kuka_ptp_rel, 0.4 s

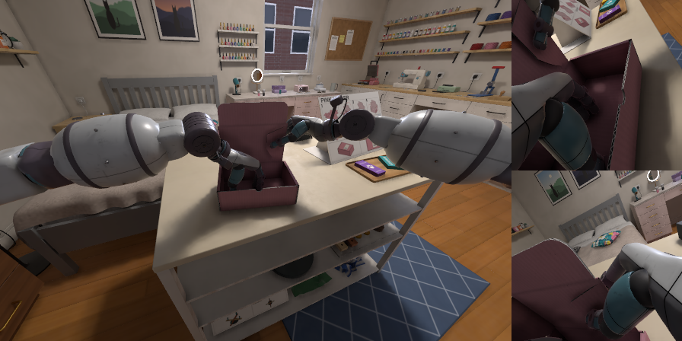R joints 127 53 -85 102 106 -25 49, 838 -49 963, -8 86 -50, 99 14 9, 5, tips 21 36 153, 29 60 154, 6 62 153. L joints 126 46 -84 114 75 -60 24, 736 42 823, 1 0 -100, -69 73 0, 80, tips 23 -8 154, 30 -110 155, 5 -109 154. Torso joints 219. Base. Head 1 32. Camera 284 1 1185, 85 2 -53, 2 -100 0

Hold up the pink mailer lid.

R: PTP_REL {A1 0.06, A2 0.11, A3 -0.02, A4 0.15, A5 -0.07, A6 0.04, A7 0.11}
R: GRIP(0.0)
R: SET_thumb({thumb_x -0.1, thumb_y 6.6, thumb_z -1.8})
R: SET_index({index_x -0.1, index_y -3.6, index_z -2.1})
R: SET_middle({middle_x 0.7, middle_y -4.2, middle_z -1.2})
L: PTP_REL {A1 0.85, A2 -0.20, A3 0.72, A4 0.07, A5 0.97, A6 -1.05, A7 0.04}
L: GRIP(76.3)
L: SET_thumb({thumb_x -0.7, thumb_y 1.1, thumb_z -0.2})
